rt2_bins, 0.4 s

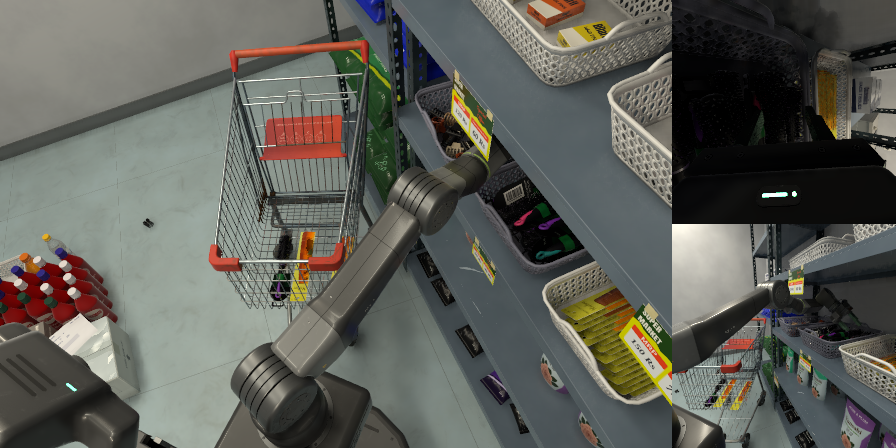R 705 -461 1002, -30 -69 -66, -48 -49 72, 60. Camera -97 -344 1920, 47 35 -81, 42 -89 -14

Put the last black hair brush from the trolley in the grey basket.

0 131 135 144 113 134 128 116
